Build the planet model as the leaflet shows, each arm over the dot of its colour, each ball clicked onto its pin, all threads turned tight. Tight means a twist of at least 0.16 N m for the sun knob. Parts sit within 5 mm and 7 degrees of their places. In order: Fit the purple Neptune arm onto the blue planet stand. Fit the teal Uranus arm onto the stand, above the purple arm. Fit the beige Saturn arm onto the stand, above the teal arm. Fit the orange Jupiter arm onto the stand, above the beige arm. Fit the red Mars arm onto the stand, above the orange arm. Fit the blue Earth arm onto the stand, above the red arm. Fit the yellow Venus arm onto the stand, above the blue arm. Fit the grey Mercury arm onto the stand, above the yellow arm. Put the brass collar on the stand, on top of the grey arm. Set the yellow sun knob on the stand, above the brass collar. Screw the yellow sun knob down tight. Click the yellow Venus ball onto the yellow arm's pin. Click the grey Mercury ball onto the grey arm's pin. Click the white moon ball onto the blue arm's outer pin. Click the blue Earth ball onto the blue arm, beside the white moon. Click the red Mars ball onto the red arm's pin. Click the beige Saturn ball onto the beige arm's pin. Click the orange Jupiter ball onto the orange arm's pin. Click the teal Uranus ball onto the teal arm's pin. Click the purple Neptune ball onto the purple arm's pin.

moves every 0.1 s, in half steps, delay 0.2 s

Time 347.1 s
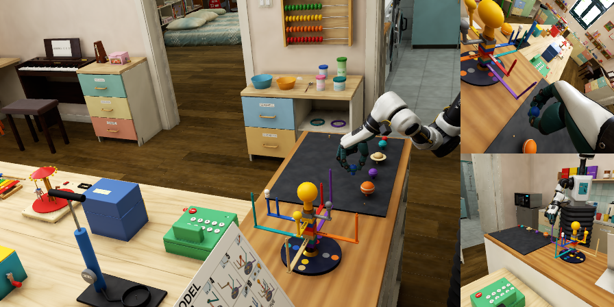C527 R572678545500600500401500516017t514529624i525559626m507562625r490542556l478542551e646679573

R403434442500448502500t504527490i497486494
R399444439500446502500
R397456438500444502500m499488495
R394464436500442502500t505527491
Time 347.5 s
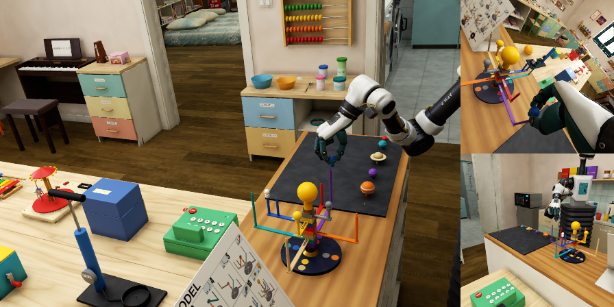C527 R555666536500600501401500485016t514529624i525559626m507562625r490543556l478542551e629673566

R395478438498442502500
R399490441498444502500
R408504445498450502500
R418516450499454504500t506527490
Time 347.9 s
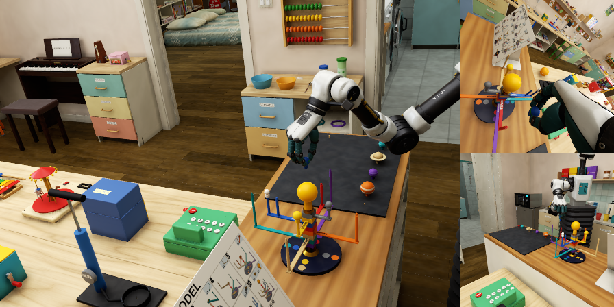C527 R534658524501600501415501448016t514530624i525559625m507562625r490543556l478542551e612661553

R434530459499462504500
R452542471500474502500
R473544481500484502500
R490536490
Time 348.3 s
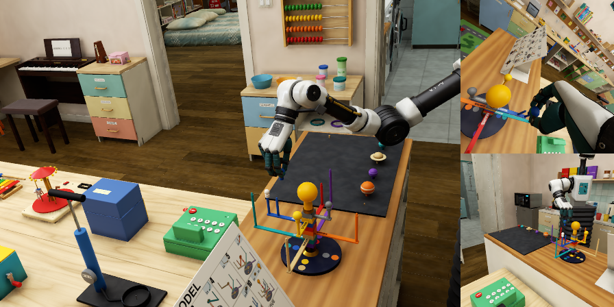C527 R516661515500600500436500423016t514530624i525559625m507562625r490543556l478542551e601646542

R499522496
Rt505520493i497489496m499491496
R504500499t505519494m499492496
hold
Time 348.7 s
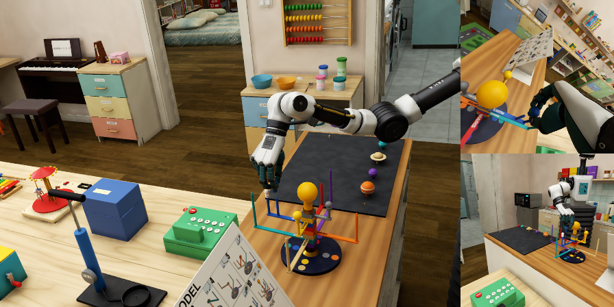C527 R512668512500600500442500418016t514530624i525559625m507562625r490543556l478542551e600643540

Rm499492497
hold
hold
R506498499
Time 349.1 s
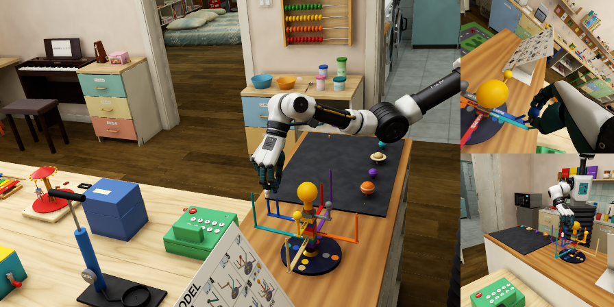C527 R512669512499600500442499419017t516529624i525560626m506562624r490543556l478542551e600644540

R508496501
hold
hold
hold
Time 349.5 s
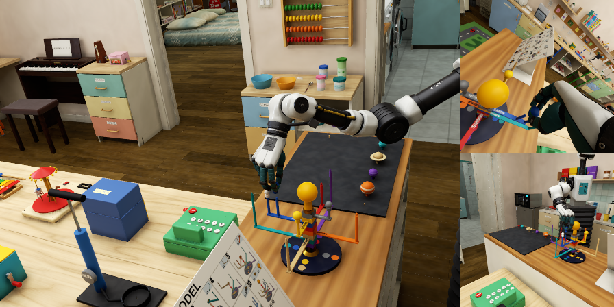C527 R512669512499600500442500419017t516529624i524560626m506562625r490543556l478542551e600644540

hold
hold
Rt502520494m500493497
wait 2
R504502499
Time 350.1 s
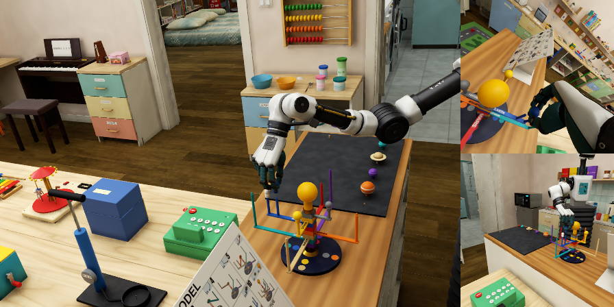C527 R513669513500600500442500419017t515529624i524560626m506562625r490543556l478542551e600644540

R504508499500498498500
R502514498
R502514498500500498500
R504516499
